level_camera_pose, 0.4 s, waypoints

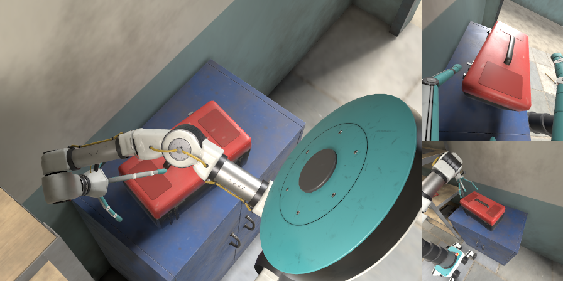R -239 1573 691, 56 71 43, 56 5 -83, 175, tips 0 -89 199, 120 69 177, -120 69 177. Base. Camera 2670, 0 89 46, 100 0 0
R440893423556571543556505417175t500500500i500500500m500500500 B500500500

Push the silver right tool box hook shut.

R440898423558571541554505416175
